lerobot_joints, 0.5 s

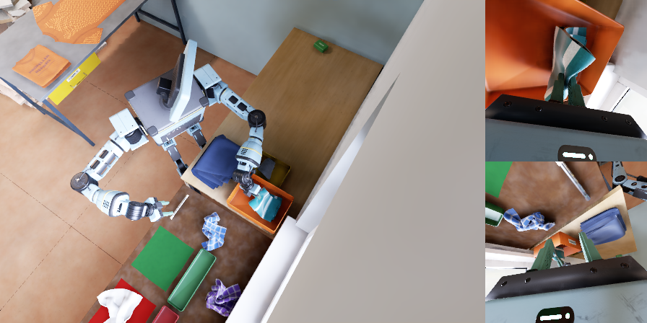R joints 111 72 -84 107 117 -71 -51, 469 -294 225, 8 56 -82, -99 14 0, 50. L joints 113 19 -100 75 64 -77 -5, 664 140 138, 44 19 -88, 81 34 48, 10. Torso joints 438. Base. Camera 1024 -150 1725, -34 20 -92, 56 83 -3
{"right_j1.pos": 111.4, "right_j2.pos": 72.2, "right_j3.pos": -84.1, "right_j4.pos": 106.7, "right_j5.pos": 117.2, "right_j6.pos": -71.4, "right_j7.pos": -50.9, "right_grip.pos": 45, "left_j1.pos": 113.2, "left_j2.pos": 19.3, "left_j3.pos": -99.8, "left_j4.pos": 75.5, "left_j5.pos": 63.6, "left_j6.pos": -76.8, "left_j7.pos": -5.1, "left_grip.pos": 9, "t1.pos": 438.2, "forward.pos": 0.0, "left.pos": 0.0, "turn_left.pos": 0.0}

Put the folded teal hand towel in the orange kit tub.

{"right_j1.pos": 111.4, "right_j2.pos": 72.2, "right_j3.pos": -84.1, "right_j4.pos": 106.8, "right_j5.pos": 117.2, "right_j6.pos": -71.4, "right_j7.pos": -50.9, "right_grip.pos": 45, "left_j1.pos": 109.2, "left_j2.pos": 19.3, "left_j3.pos": -100.2, "left_j4.pos": 77.6, "left_j5.pos": 67.8, "left_j6.pos": -76.3, "left_j7.pos": -3.4, "left_grip.pos": 6, "t1.pos": 438.1, "forward.pos": 0.0, "left.pos": 0.1, "turn_left.pos": 0.0}
